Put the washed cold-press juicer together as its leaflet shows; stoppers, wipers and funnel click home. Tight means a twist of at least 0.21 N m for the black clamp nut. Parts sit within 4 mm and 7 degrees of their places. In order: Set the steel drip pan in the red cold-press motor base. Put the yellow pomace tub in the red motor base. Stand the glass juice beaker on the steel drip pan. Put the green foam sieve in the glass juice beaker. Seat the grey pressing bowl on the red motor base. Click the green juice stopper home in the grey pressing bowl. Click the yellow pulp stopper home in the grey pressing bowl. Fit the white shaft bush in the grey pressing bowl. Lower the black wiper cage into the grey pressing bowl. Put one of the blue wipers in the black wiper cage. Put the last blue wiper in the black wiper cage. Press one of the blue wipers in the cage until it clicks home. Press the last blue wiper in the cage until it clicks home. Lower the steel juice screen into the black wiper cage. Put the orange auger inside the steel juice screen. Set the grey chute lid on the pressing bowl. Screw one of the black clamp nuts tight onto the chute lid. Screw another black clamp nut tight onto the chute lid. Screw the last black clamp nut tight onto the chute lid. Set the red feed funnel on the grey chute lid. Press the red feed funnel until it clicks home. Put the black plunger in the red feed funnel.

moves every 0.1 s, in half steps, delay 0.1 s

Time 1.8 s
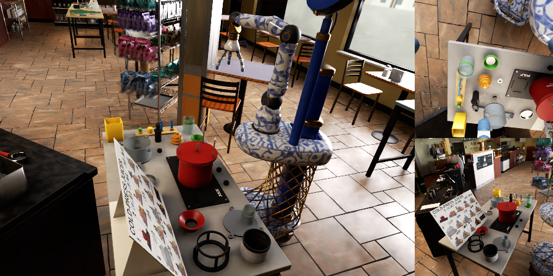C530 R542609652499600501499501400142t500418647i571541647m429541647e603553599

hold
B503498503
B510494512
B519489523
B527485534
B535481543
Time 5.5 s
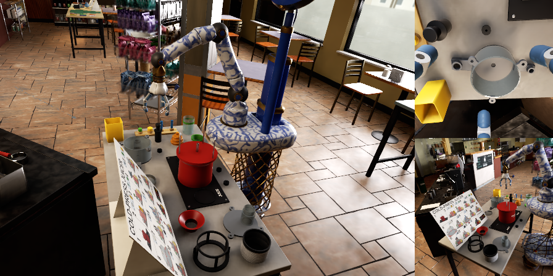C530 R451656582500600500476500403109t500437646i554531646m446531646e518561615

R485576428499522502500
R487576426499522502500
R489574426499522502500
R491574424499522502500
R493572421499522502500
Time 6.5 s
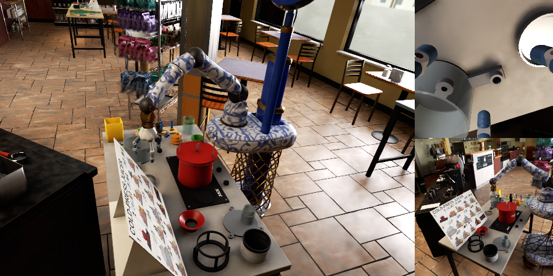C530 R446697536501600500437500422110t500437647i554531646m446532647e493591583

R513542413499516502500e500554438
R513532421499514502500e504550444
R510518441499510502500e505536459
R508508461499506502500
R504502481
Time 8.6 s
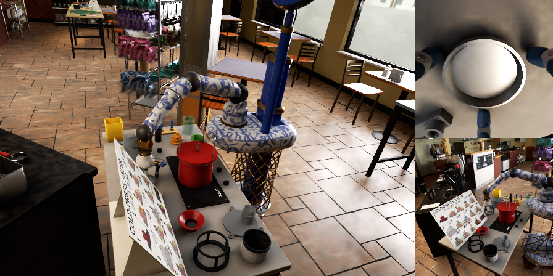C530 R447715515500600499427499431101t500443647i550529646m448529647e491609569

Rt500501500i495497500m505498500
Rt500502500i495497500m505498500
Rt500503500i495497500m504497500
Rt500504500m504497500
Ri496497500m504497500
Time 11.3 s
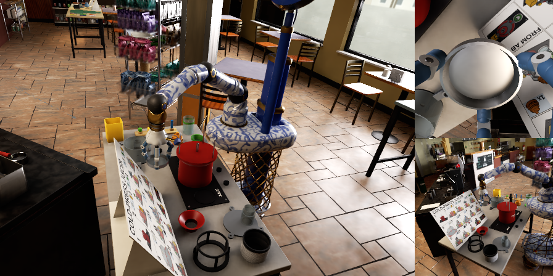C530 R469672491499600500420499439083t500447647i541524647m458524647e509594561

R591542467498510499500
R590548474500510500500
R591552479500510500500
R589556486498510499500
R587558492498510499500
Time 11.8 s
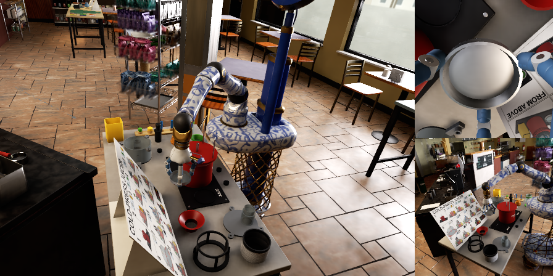C530 R494686484499600499415499448083t500447647i541524647m458524647e519592556

R585560502500508500500m517489497e525500486
R581564511500508500500
R572564523500506497500
R563562533500504497500
R543546533500504500500
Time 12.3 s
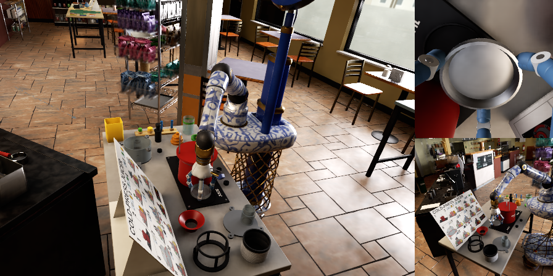C530 R513702487500600499412499453083t500447647i541524647m458524647e524592553

R523530529
R510514517
hold
R499498502
hold
R499500502
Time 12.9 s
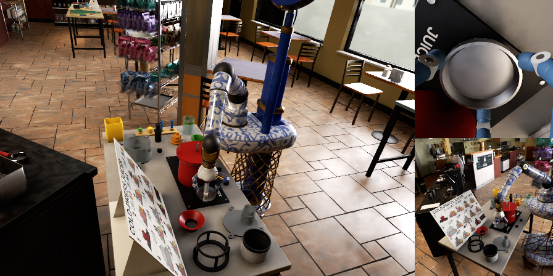C530 R518708492500600499411499454083t500447647i541524647m458524647e527591553

R496506509
R491514516
R493522513498500499500
R499526504
R500518500
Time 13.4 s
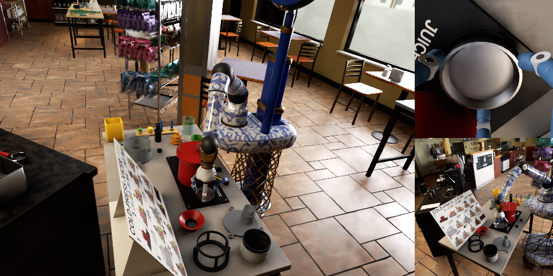C530 R517712494500600498411499454083t500447647i541524647m458524647e525591553

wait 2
R500502500t500507500i492495499m509495499
R500500500t500501500i500500501m500500501
R500498500t500499500i501500500m499500500
R500496500t500498500i501501500m499501500
R502484494t500498500i501501500m499501500
R504470488t500497500i502501500m498501500
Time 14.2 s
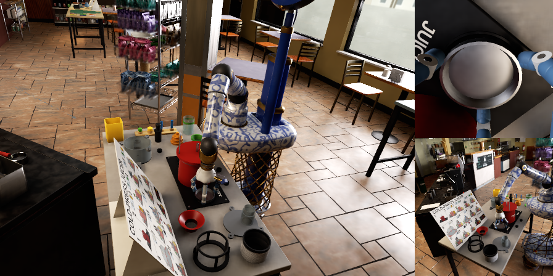C530 R517712494500600499411499454088t500445647i542525647m456525647e525592552

R508464479t500492500i510506500m491505500
R510462475t500487500i514508500m487507500
R507454480t500484500i517510500m485509500
R503446490i513507499m488507499
R499446492t500495499
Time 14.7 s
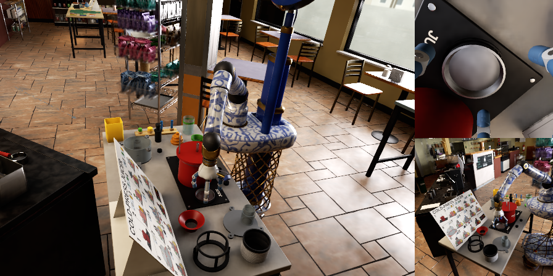C530 R518702489500600498411499454115t500432647i555532647m444532647e528589553

R494450488
R478460479502496501500t500501500m499501500
R457466471502492501500
R432466471500490500500
R412462478499488502500
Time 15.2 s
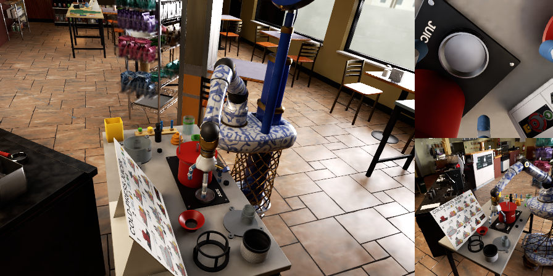C530 R512689484500600499413499451130t500427647i563536646m437536646e525589555

R401462493500484503500
R400466509500482503500
R399472523500480503500
R401476535499480504500
R404478541499478504500
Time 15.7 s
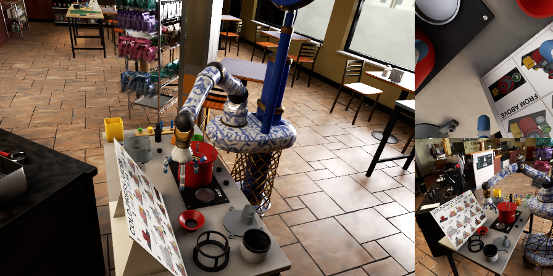C530 R487680484498600499421498439129t500427647i563536646m437536646e516592557

R408480549500476503500
R411484554500476503500
R411486559501476506500
R413488563501474506500
R418490566502474504500
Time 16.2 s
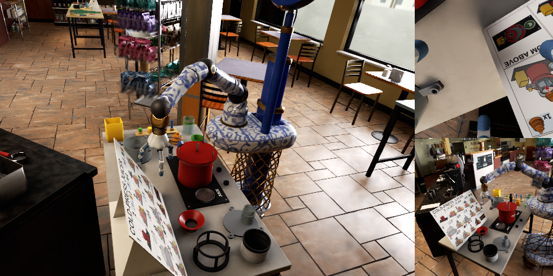C530 R461675498495600499437496423129t500427647i563536646m437536646e505591566

R420490570502472504500
R420492573502472504500
R422494574502472504500
R430496570502474504500
R458498544502484504500
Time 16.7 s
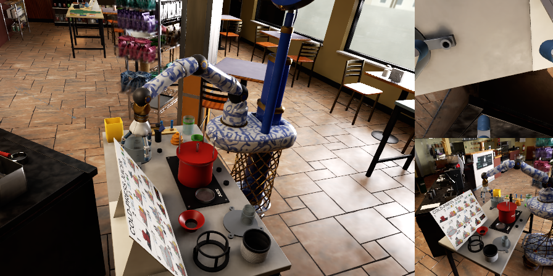C530 R439673518492600498460495409129t500427647i563536646m437536646e496591578

hold
hold
hold
R470498535502488501500
R440498570502476504500
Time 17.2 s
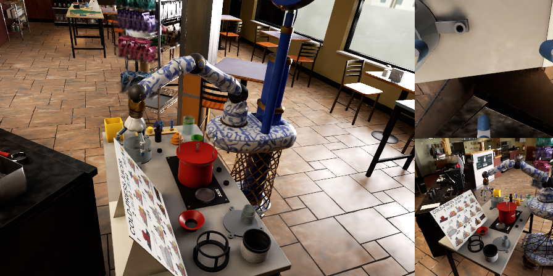C530 R433673523490600499467496406129t500427647i563536646m437536646e494591581

R429498585502472504500
R432500587502472504500
R435502586504472505500
R437500588504472505500
R441502588504472505500e474512553
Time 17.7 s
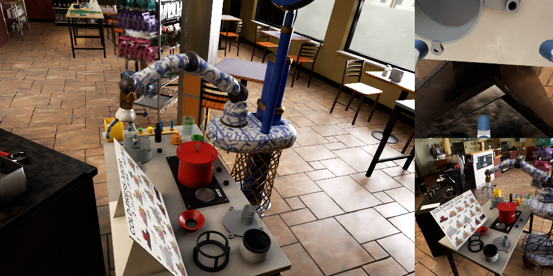C530 R415673545487599499492497400129t500427647i563536646m437536646e488592592

R443504592505474504500
R445504593505476504500
R448506593504476505500
R451508595504476505500
R454508598505478504500
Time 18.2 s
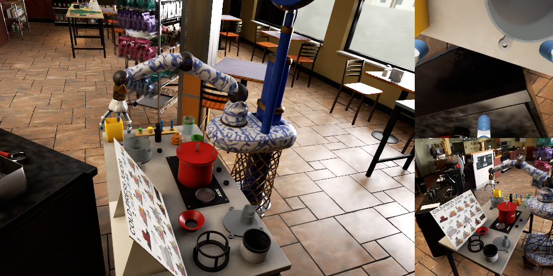C530 R398674573484599499519502402129t500427647i563536646m437536646e481597609

R457510597503480502500
R460512600502482504500
R465512600504482505500
R471512598505484504500
R478512585503488502500
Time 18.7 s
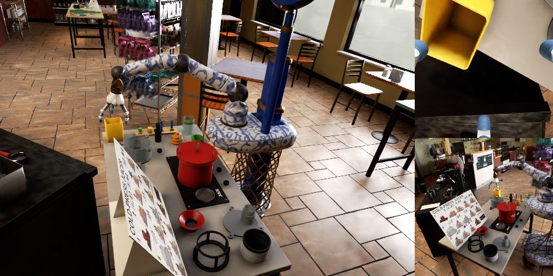C530 R388677598481598499536505407129t500427647i563536646m437536646e477603619

R484510570502490501500
R491508550502494501500
R494504533
R497502515
R499502504502500501500
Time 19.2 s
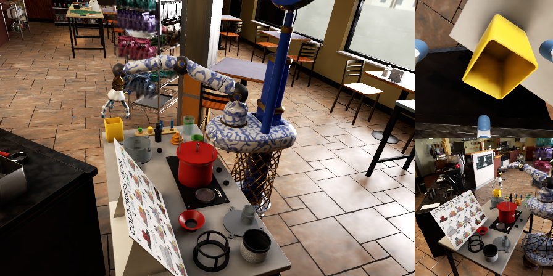C530 R384679615481598499543507410129t500427647i563536646m437536646e476607627

hold
hold
R497512490
R493528483
R493538483
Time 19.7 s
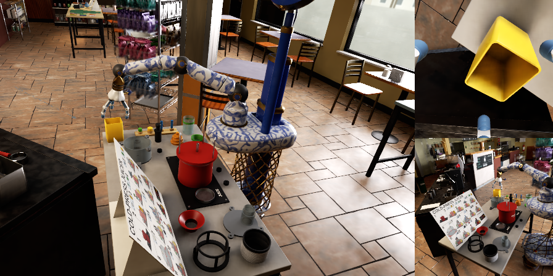C530 R383682614480598499543508410129t500427647i563536646m437536646e475610626

R495538486
R497534493
R498530499
R500518500
hold
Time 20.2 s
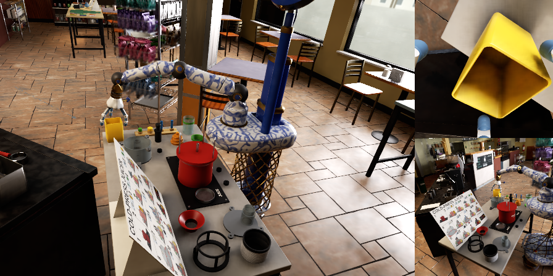C530 R382691612480598499543508410129t500427647i563536646m437536646e474614624

hold
hold
Rt500505500i495497500m505497500
hold
Ri495497500
Rt500502500i495497500m505497500
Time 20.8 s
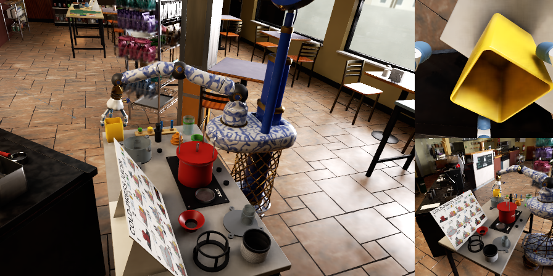C530 R382691612480598499543508410119t500432647i558533646m441534646e474614624

Rt500502500i495497500m505497500
Rt500502500i495497500m505497500
Rt500503500i495497500m505497500
Rt500503500i495497500m505497500
Rt500504499i499499500m505497500
Rt500504500m500500501
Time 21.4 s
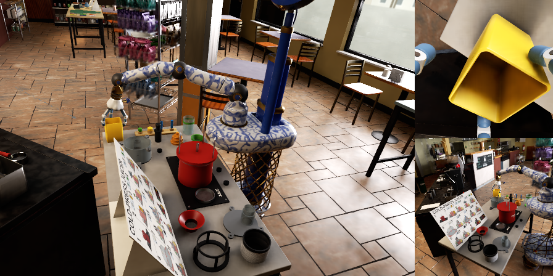C530 R382691612480598499543508410107t500436647i553530646m447530646e474614624

Rt500504500m500501500
Rt500504500
Rt500504500
Rt500503500
Rt500503500
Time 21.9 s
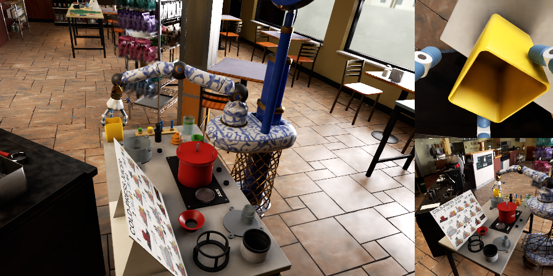C530 R382691612480598499543508410104t500442646i553530646m447530646e474614624

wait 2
Rt500501500
Rt500501500
hold
Rt500499501i494498501m505497501
Rt500505500i487493500m513493500
Rt500512499i479489499m521488499
Rt500515499i475487498m525487498
Rt500511499
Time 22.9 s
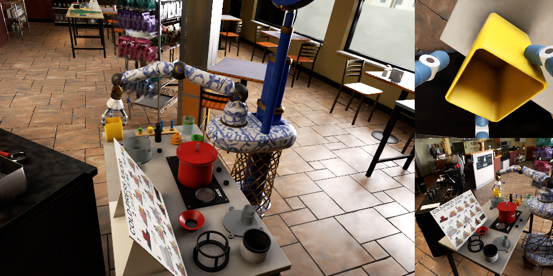C530 R382691612480598499543508410091t500453646i551525646m449525646e474614624

hold
Rt500501500
hold
R500486500
R503464500
R515440493i476495498
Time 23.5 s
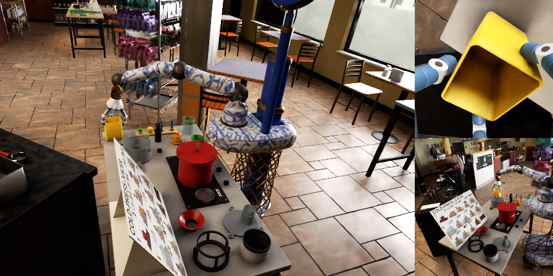C530 R382689612480598499543508410085t500459646i551521647m449521647e474612624

R537424487
R558424478
R575434468498502499500
R586450463
R594460462500502497500e564414504
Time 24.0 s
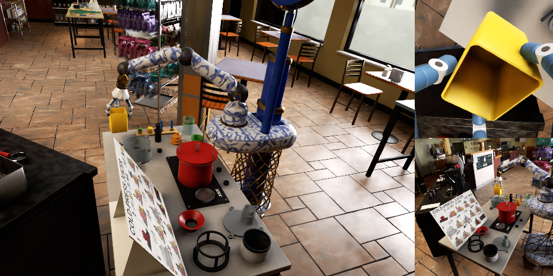C530 R394673607479598499542508410085t500459646i551521647m449521647e484592626

R598466460e564424500
R596474459500502497500
R596482459500504497500
R599486458
R599490458500502497500
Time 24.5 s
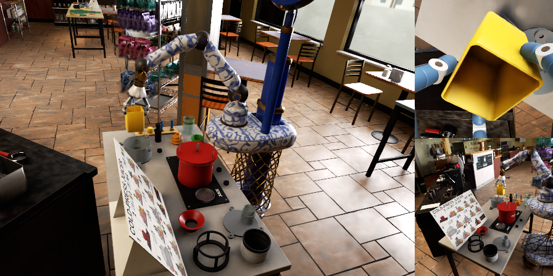C530 R422664595479598500539508408085t500459646i551521647m449521647e506568624

R599496458501504498500
R599502458
R599508458500502497500
R598514457500504497500
R596518459
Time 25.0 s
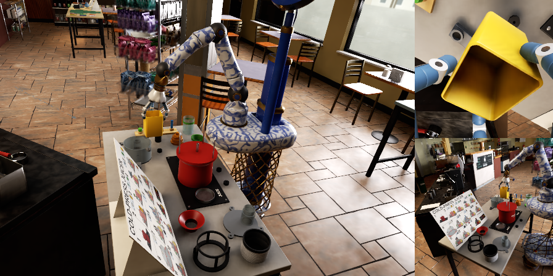C530 R447665585479598500537508408085t500459646i551521647m449521647e520560619

R596522459498502499500
R594530462498502499500
R591538462500502497500
R587544462500502497500
R579546466
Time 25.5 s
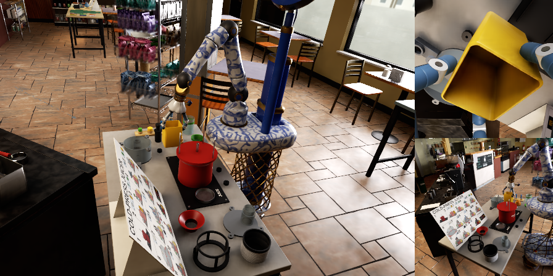C530 R473672574479598501535508407085t500459646i551521647m449521647e531556612

R571548470
R555542478
R535532486
R520518492
hold
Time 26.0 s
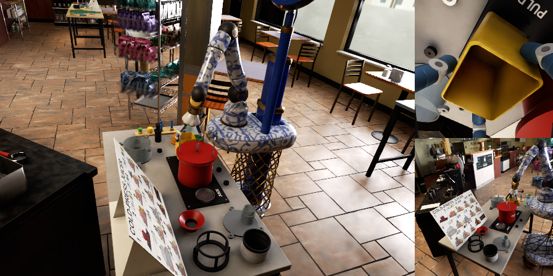C530 R490684567480598500534507406085t500459646i551521647m449521647e530557606

R500500500500502500500
hold
hold
hold
R504508495501498498500
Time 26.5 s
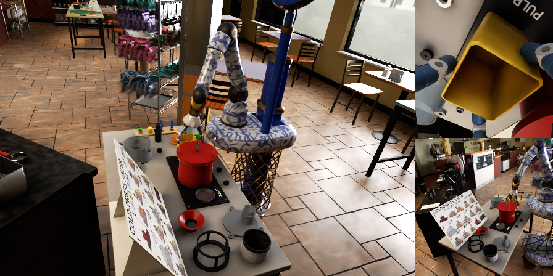C530 R490685567480598501533507406085t500459646i551521647m449521647e529557606

R506518492
R505522494
R503520500i476496498
R500512500
hold
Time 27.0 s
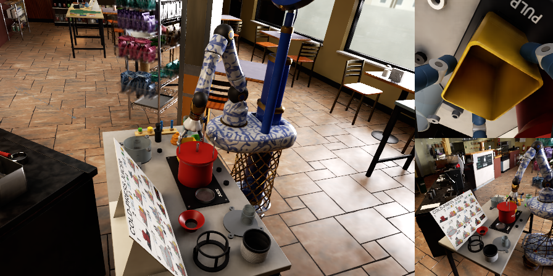C530 R491690566481598501534508406085t500459646i551521647m449521647e525559602

hold
R500500500i482496499m517494499
R500498500i494499500m506499500
R500496500t500499500i501500500m500501500
R500492500t500498500i501501500m499501500
R500474500t500497500i501501500m499501500
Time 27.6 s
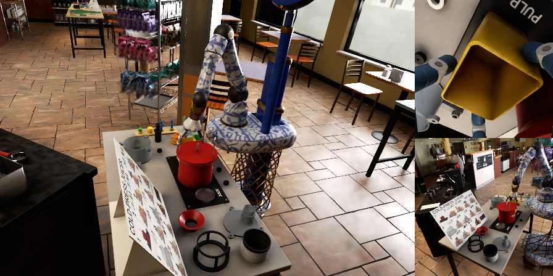C530 R491689566481598501534508406088t500458646i553521647m448521647e526559603

R500454500t500497500i501501500m498501500
R500434500t500493500i504504500m496504500
R500420500t500483500i507509500m493509500
R500414500t500480500i509512500m491512500
R500412500i505509500m495509500
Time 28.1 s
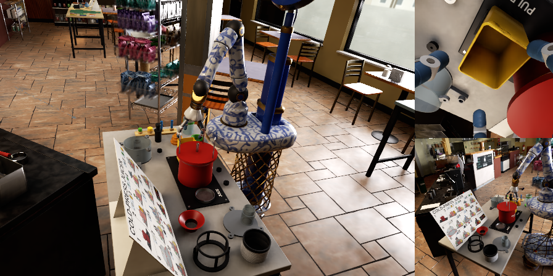C530 R491673566480598501534508406105t500445646i558528647m442527647e538554609

R500412500t500492500i501505500m499505500
R500412500i498501500m502501500
R499414502i497499500m503499500
R497418500i497499500m503499500
R497434500
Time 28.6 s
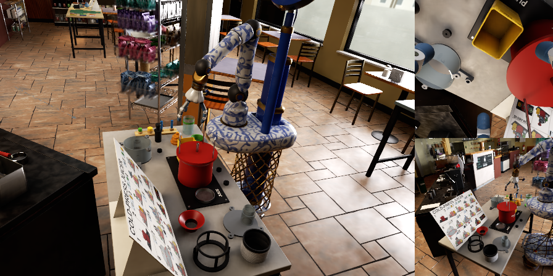C530 R492649566480598500535507406119t500434646i559534647m441533647e559553612

R499454502
R499478502
hold
hold
R500498500
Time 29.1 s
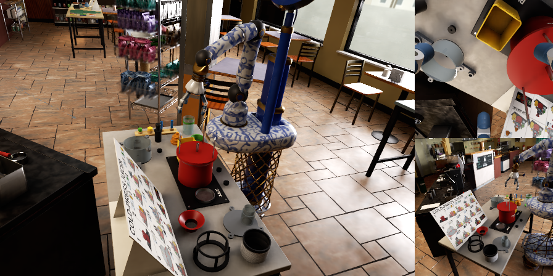C530 R492641566481598501534508406117t500434646i558533647m442533647e563553613

hold
R500500500
B499504500
B498512500
B496520500
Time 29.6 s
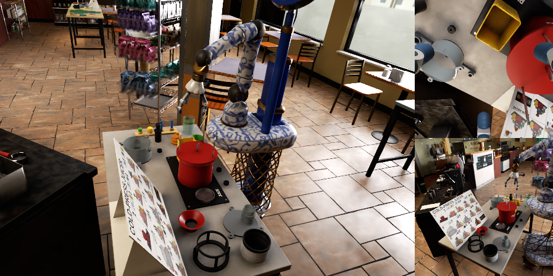C530 R492641565481598501534507406117t500434646i558533647m442533647e564553613

B495527500
B494532500
B493536500
B492539501
B492541501
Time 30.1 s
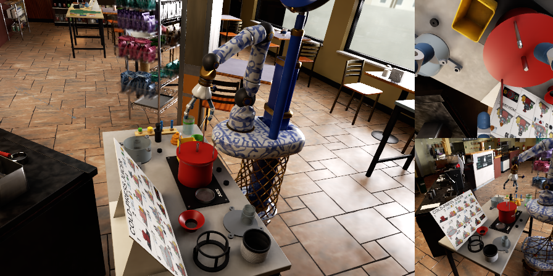C530 R502641548481598501534508406117t500434646i558533647m442533647e574553596

B492540500
B492538500
B493534500
B494529500
B496522500
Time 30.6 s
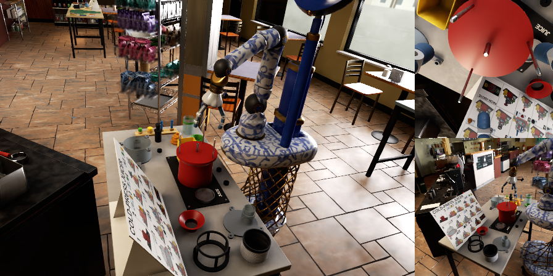C530 R512641532481598501535508406117t500434646i558533647m442533647e583553581

B497515500
hold
hold
hold
hold
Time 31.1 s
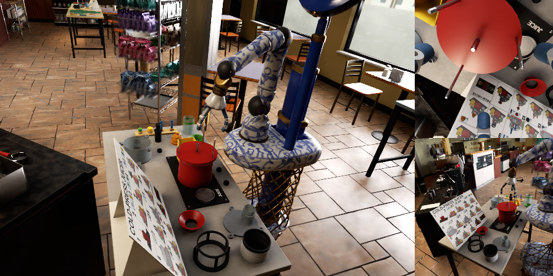C530 R515641528481598501535508406117t500434646i558533647m442533647e587553575

hold
hold
R485496517500502500500i499499500m501500500
R471492533498504499500t500506500i494496500m506497500
R455490556497508498500t500511500i490494500m510494500
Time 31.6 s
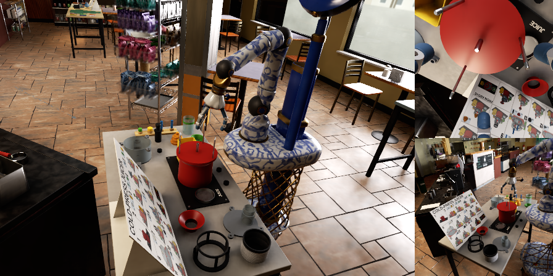C530 R513640530481598501534507406116t500434646i557533647m443533647e587553575

R444492573500514497500t500511500i491495500m510494500
R443498585500516497500t500502501m506497501
R446506589497518498500t500518499i474485496m525485496
R449514594497520498500t500497500i499499500m501499500
R452520596498522496500t500499500i503502500
